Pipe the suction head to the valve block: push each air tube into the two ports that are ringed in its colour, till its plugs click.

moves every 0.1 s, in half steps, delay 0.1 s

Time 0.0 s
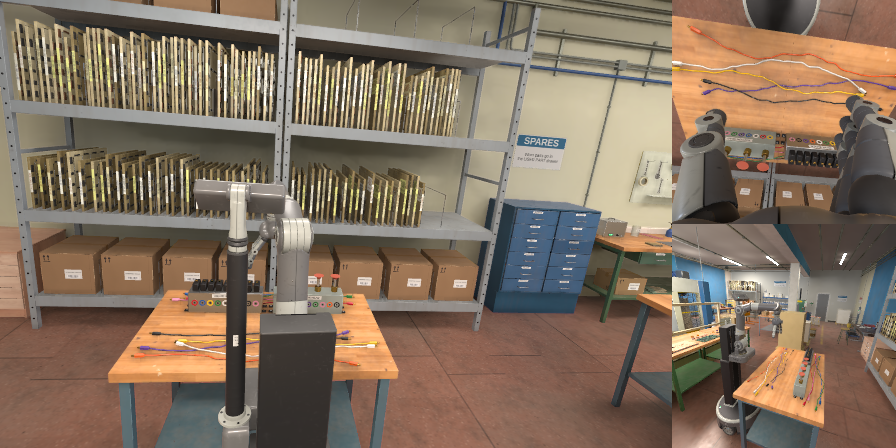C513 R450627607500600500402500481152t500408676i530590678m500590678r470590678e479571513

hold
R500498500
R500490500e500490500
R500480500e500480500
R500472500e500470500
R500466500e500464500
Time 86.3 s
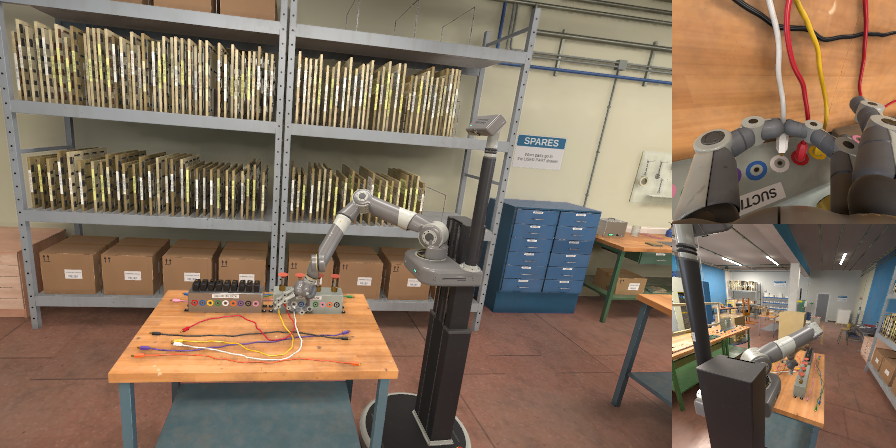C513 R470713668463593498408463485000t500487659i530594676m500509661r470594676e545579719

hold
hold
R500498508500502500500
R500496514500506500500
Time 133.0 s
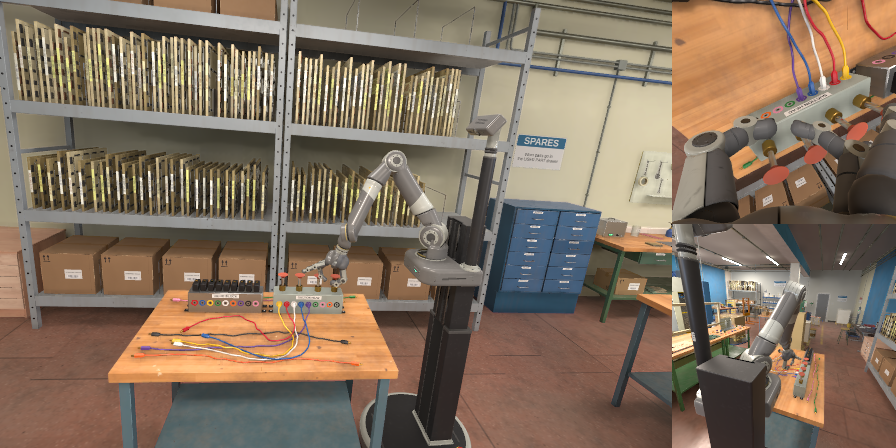C513 R510673676473596511409471529016t500479658i530624657m500519660r470619662e576525696

R545488567498536492500r500503497
R546496575496536490500r500503497
R544498575496536492500
R546500575496538492500r500505496
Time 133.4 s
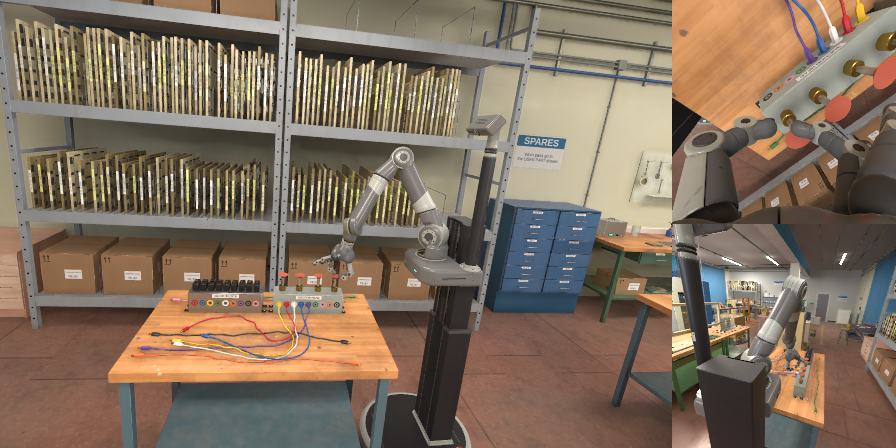C513 R520670690482597515419476554016t500479658i530624657m500519660r470616664e585521700

R546500577496536492500r500506495
R544500577496536494500r500505496
R544500577496536494500r500505496
R546502577494536494500r500505496
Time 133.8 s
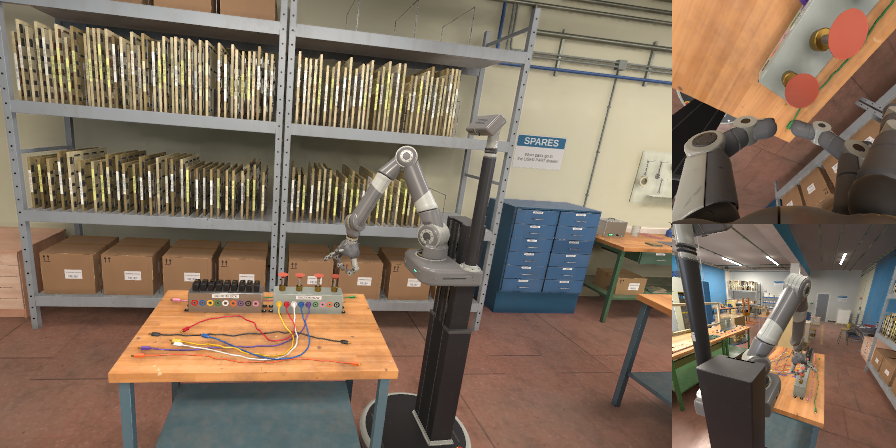C513 R531670707491598516437482575016t500479658i530624657m500519660r470619662e591520705

R544504577494536496500r500505496
R542514579494536496500
R538528577494536496500
R532550575494534496500r500502498
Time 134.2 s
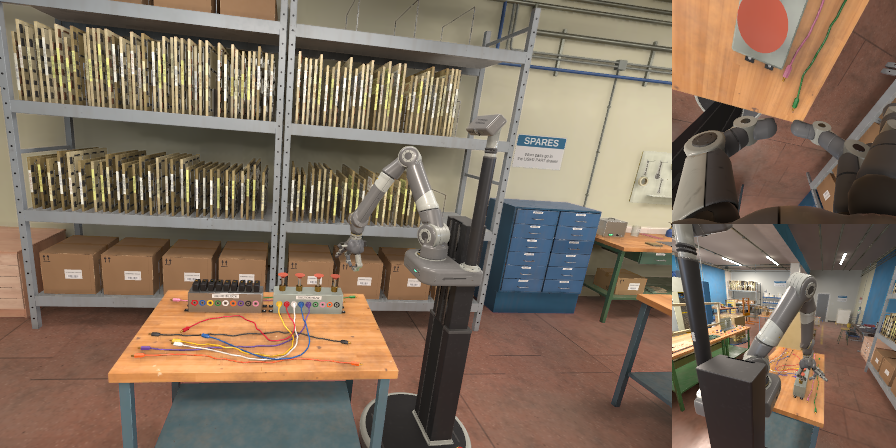C513 R541671724499599512459488591016t500479658i530624657m500519660r470623658e597520713

R522570571494532496500
R513584558496528498500
R503588544498522500500
R499574530500514500500
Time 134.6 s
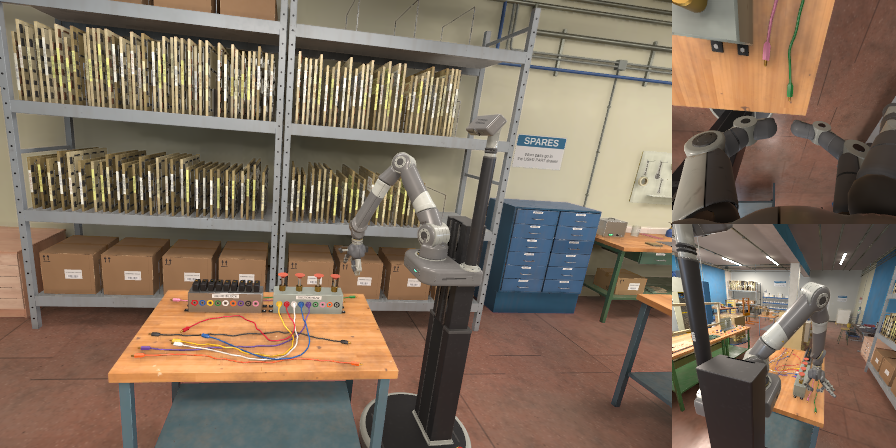C513 R546686739504600507483494598016t500479658i530624657m500519660r470623659e591531727

R498554518500508500500
R498528508
hold
R498498500
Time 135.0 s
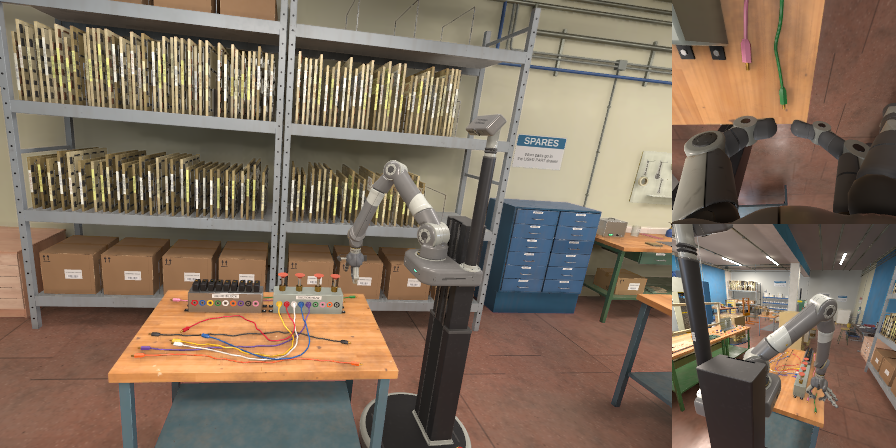C513 R546698744505600505490496599016t500479658i530624657m500519660r470623659e585540734

hold
hold
hold
hold
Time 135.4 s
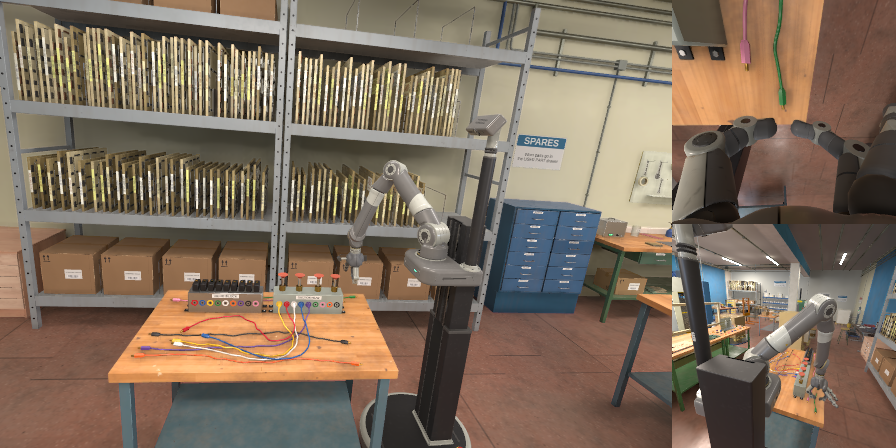C513 R546698744504600506490495599016t500479658i530624657m500519660r470623659e584540733

R498500500
hold
hold
hold
R492522498500492500500e480516502
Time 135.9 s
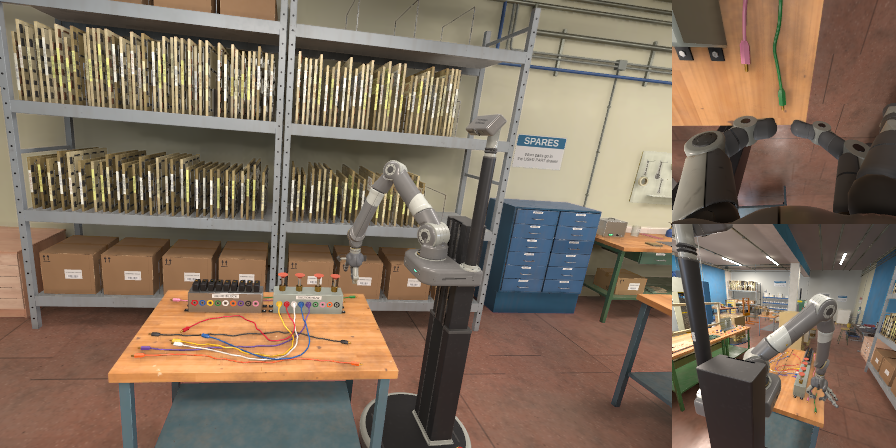C513 R546698744504600506490495599016t500479658i530624657m500519660r470623659e584540733

R482546498500484500500e462536507
R474568497500476498500e450556515
R472580497500472498500e444566515
R482578496500478500500e446564509
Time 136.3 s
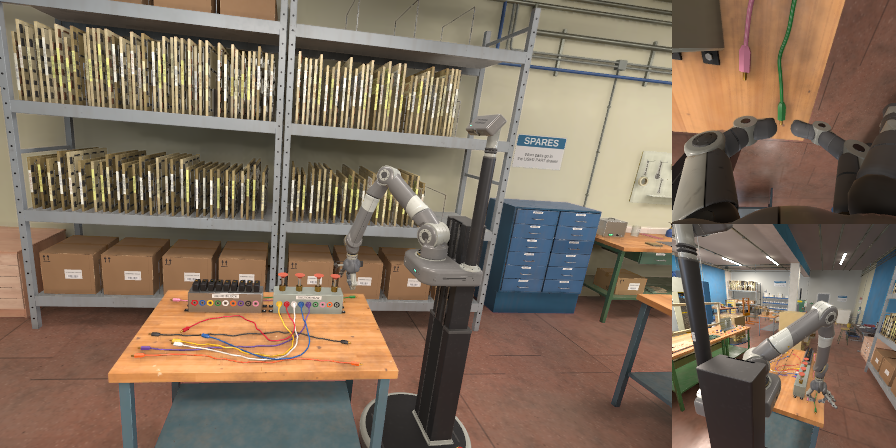C513 R541710743505600506476496597016t500479658i530624657m500519660r470623659e577547736

R492566498e456550501
R498546500500498502500e466536495
R500530500e478522494
R500514500e488510496
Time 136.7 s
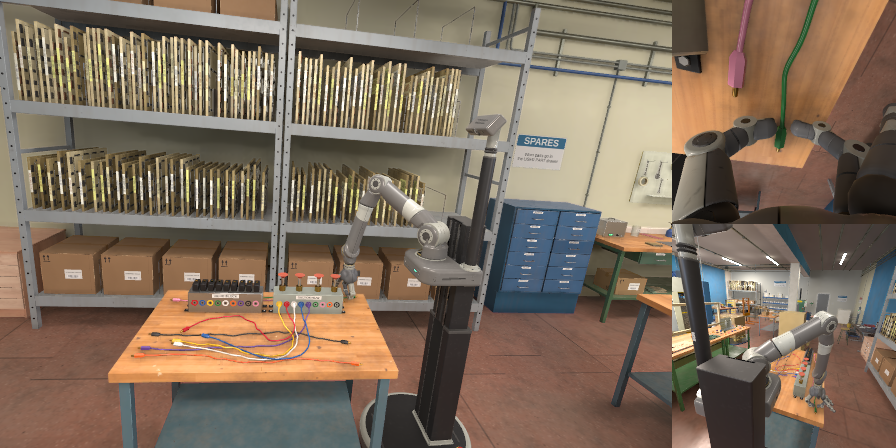C513 R540723743504600505469496595016t500479658i530624657m500519660r470623659e568559737

hold
hold
Rt500504500m500496500r500502498
R500500500t500505500m500495500
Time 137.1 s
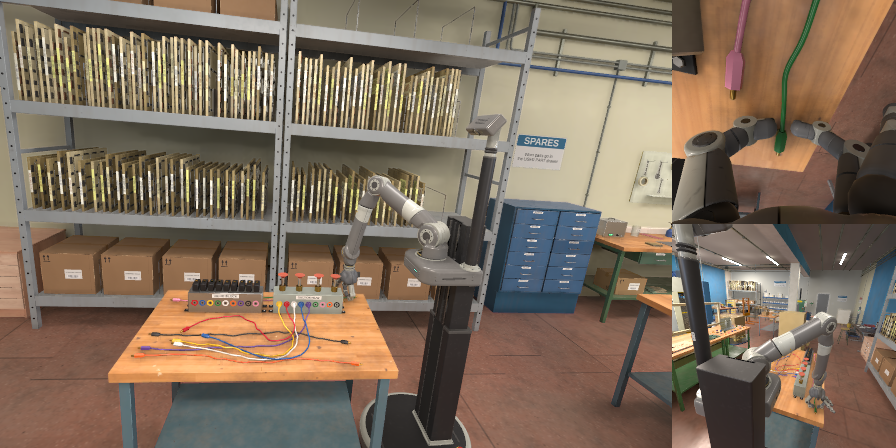C513 R540724743504600506469496595016t500479658i530624657m500519660r470623659e567561737

Rt500505500m500495500
Rt500504500m500495500
R500500500t500504500m500495500
Rt500504500m500495500
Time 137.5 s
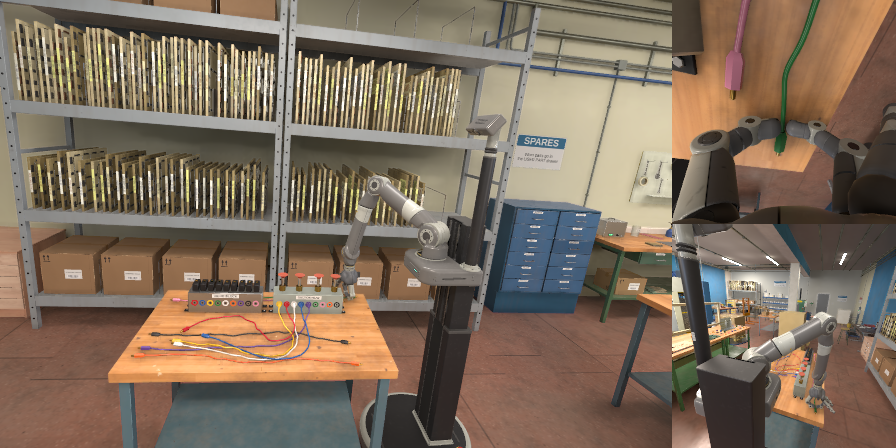C513 R540724743504600506469496595004t500484658i530624657m500512660r470622659e566561737

Rt500504500m500495500
Rt500505500m500494500
Rt500505499m500494499
Rt500503497m500494496r500502498
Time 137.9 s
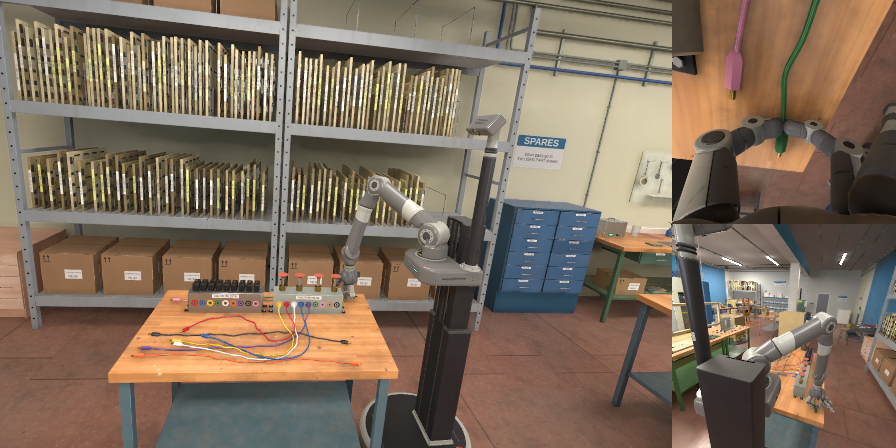C513 R539724743504600506469496595000t500487660i530624657m500509662r470622659e566561737

Rt500509494i500495505m500485490r500499501
Rt500514490i500493506m500477484r500496504
Rt500517489i500493506m500474482r500492506
R500502500i500490508r500491507
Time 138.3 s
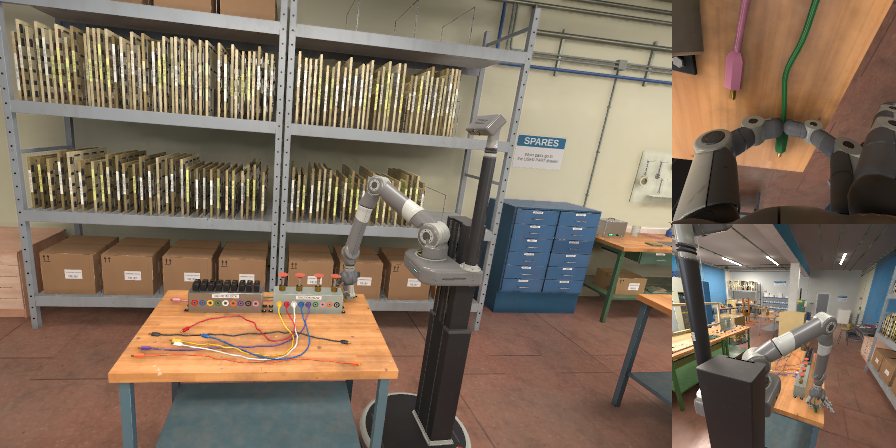C513 R540724743504600506469496595000t500487659i530619662m500509662r470619662e567561737

Rt500516489i500494505r500492506
R500500500i500495503r500492505
R500496500i500497502
R500478500i500496502r500495503
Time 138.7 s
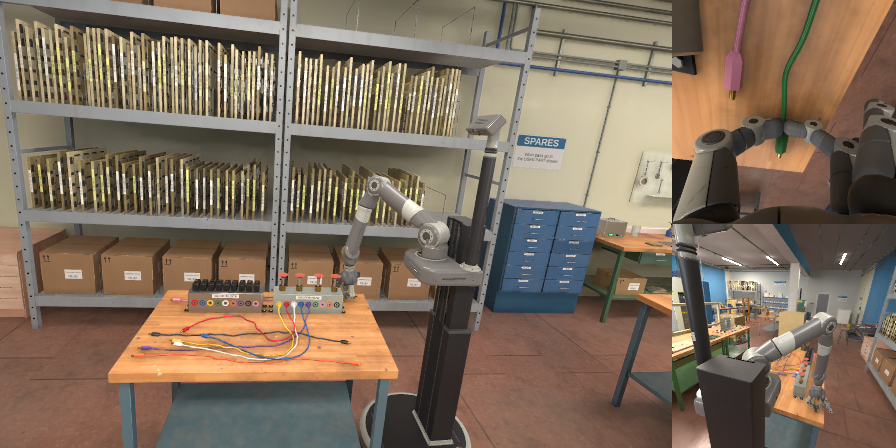C513 R540724743504600506469496595000t500488659i530609669m500509662r470608670e566561737

R500460500i500495503r500493504
R502456500
R500460498i500495503
R500476500r500497501
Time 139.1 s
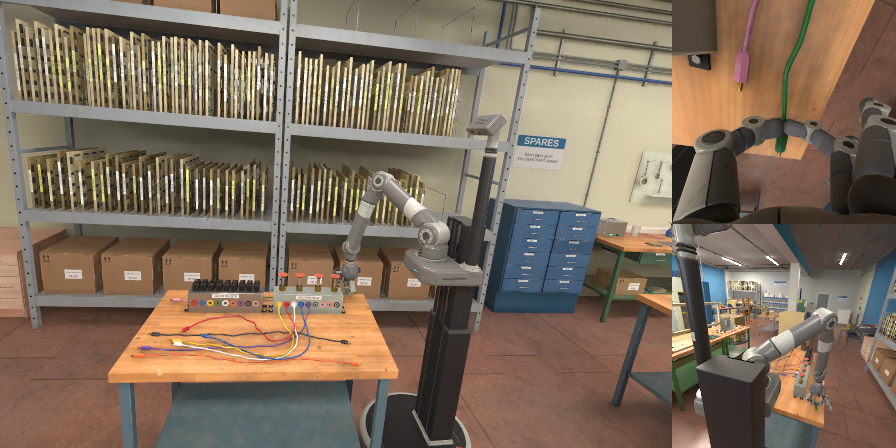C513 R540716743504600506470495595000t500488659i530604672m500509662r470601674e571555737

Rr500497501
Rr500497501
Rr500496501
Ri500499500r500497501
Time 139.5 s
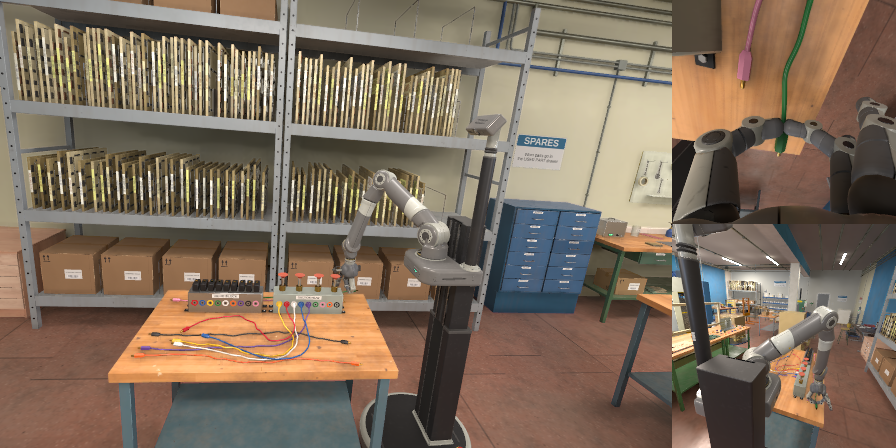C513 R540714743504600506469496595000t500488659i530601674m500509662r470597675e573553737

hold
Ri500499500
Ri500497501
Ri500496502
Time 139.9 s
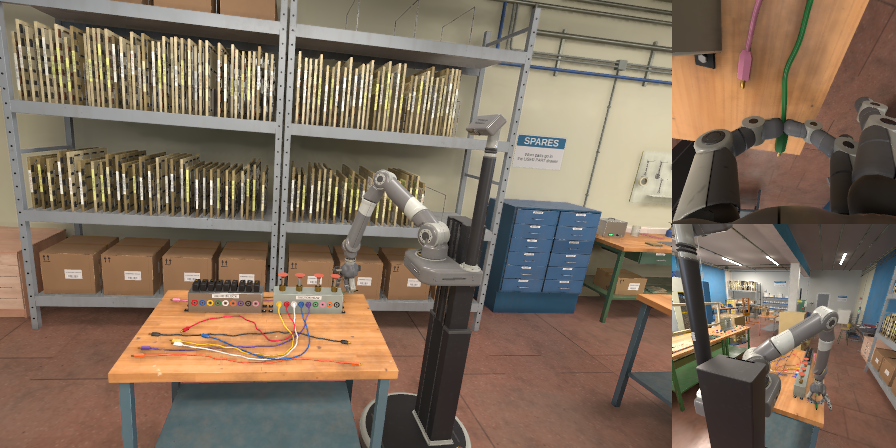C513 R540714743504600506469496595000t500488659i530600674m500509662r470595676e573553737

Ri500496502
Ri500497501
hold
R500484500
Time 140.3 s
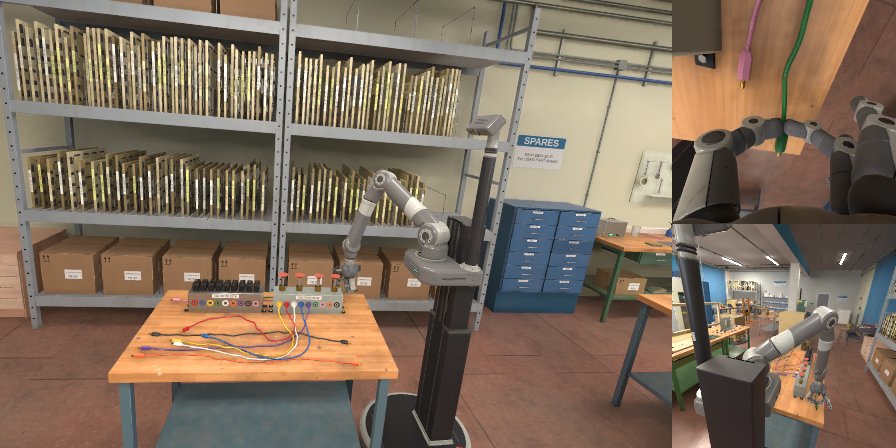C513 R540714743504600506469496595000t500488659i530595676m500509662r470595676e573553737

R500458498502500500500
R500428498510498500500
R500406496518498500500
R496396492524498503500e516412404
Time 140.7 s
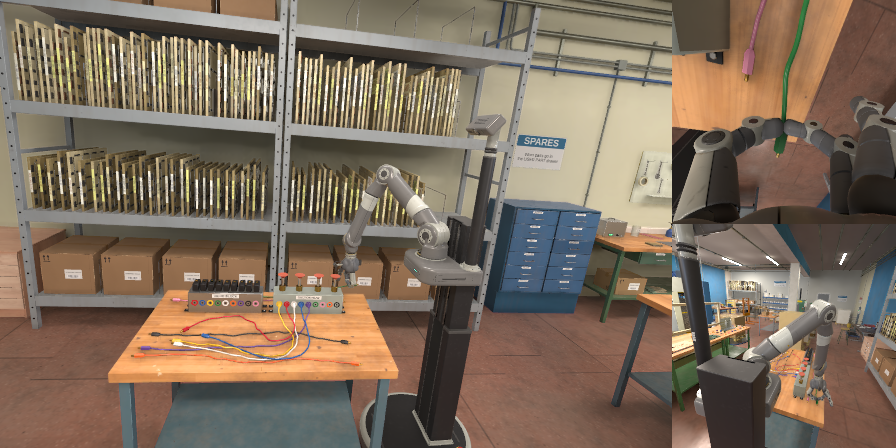C513 R540703743503599511469491595000t500488659i530595676m500509662r470595676e576546733

R496394492526498503500e518416392
R498394494528498501500e528426399
R500394494530498501500
R498394494530498503500
